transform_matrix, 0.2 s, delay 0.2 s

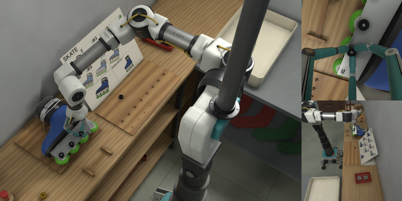R 497 89 95, 0 0 -100, 99 -15 0, 16, tips 0 -14 199, 13 5 199, -12 9 199. Base. Camera -178 689 1487, 30 -52 -80, -84 -55 4
matrix: 0.154 0.988 0.003 0.497 0.988 -0.154 -0.002 0.089 -0.001 0.004 -1.000 0.095; gripper: 0.016; thumb: 0.000 -0.014 0.199; index: 0.013 0.005 0.199; middle: -0.012 0.009 0.199
base: 0.000 0.000 0.000

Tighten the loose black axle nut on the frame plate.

matrix: 0.948 0.317 0.003 0.498 0.317 -0.948 -0.001 0.089 0.002 0.001 -1.000 0.095; gripper: 0.001; thumb: 0.000 -0.003 0.196; index: -0.003 0.002 0.194; middle: 0.000 -0.004 0.194
